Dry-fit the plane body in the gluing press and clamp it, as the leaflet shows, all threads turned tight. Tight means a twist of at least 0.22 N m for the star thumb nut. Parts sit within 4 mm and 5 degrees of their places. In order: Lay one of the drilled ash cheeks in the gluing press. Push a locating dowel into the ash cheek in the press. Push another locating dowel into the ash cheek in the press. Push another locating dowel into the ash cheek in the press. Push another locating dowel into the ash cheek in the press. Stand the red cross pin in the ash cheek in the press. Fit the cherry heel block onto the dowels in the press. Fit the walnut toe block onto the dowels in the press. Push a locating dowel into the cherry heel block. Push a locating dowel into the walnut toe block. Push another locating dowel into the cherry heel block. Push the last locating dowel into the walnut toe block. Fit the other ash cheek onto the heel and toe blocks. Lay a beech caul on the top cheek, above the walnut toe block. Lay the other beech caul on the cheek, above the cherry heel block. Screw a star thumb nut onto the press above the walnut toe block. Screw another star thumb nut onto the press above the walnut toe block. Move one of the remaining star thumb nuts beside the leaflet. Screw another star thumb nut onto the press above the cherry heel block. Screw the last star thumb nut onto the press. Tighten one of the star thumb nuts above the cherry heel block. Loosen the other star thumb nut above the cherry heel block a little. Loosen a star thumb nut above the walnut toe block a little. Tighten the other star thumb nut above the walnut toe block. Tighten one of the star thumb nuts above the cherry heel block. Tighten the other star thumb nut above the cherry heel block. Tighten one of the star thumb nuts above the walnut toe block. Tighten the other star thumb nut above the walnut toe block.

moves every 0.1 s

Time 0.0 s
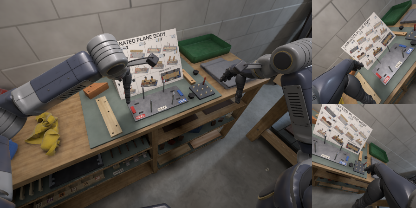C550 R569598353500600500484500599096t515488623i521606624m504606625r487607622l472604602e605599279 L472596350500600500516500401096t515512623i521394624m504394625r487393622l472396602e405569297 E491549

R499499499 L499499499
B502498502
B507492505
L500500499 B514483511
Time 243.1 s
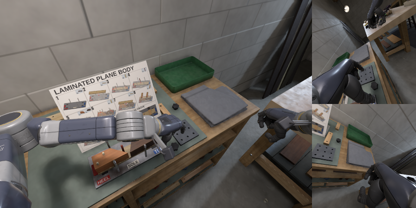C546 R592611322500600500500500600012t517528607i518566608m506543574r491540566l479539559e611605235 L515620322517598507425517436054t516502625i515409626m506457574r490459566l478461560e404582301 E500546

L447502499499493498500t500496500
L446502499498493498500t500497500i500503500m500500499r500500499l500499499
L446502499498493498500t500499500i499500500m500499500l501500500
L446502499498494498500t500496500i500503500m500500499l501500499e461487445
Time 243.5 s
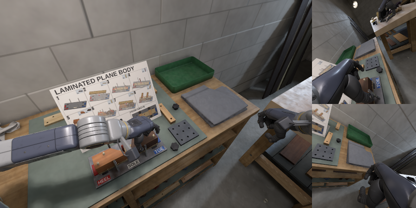C546 R593611322500600500500500600012t517528607i518566608m506543574r491540566l479539559e611605235 L492621321520598507434519428049t516498625i515410626m506457574r490459566l478461559e385582280 E500546

L446503499499494498500t499500500i500499500m500500501r500501500l501500500e467480444
L446503499499493498500
L447502499498493498500l500500501
L447502499498493498500t500501500
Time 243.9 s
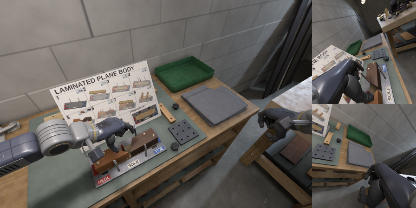C546 R593610322500600500500500600012t517528607i518566608m506543574r491540566l479539559e611605236 L469622321523597507442520421049t515497625i515410626m506456574r490460566l479461559e373573255 E500546

L446502499498493498500
L446502499499493498500
L447503499499493498500
L447503499498494498500
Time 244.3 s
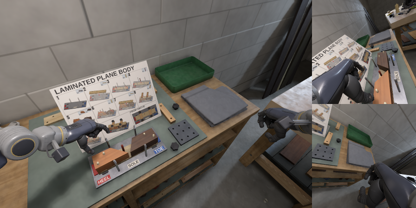C546 R593610322500600500500500600012t517528607i518566608m506543574r491540566l479539559e611605236 L443624321526596508453520414049t515498625i515409626m506456575r490460566l479461560e371566234 E500546

L447502499498494497500e508515465
L447502499499494497500e509516470
L447502499499494498500e508513476
L448502499499493498500e507510484
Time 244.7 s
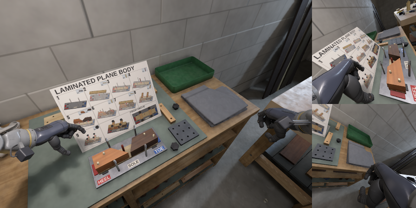C546 R593611323500600500500500600012t517528607i518566608m506543574r491540566l479539559e611605236 L419625322529595508462520410049t515498625i515409626m506456575r490460566l479461560e375572220 E500546

L448503501498493498500
L449505507498491497500
L451507514498489497500e498506510
L457509524497487496500
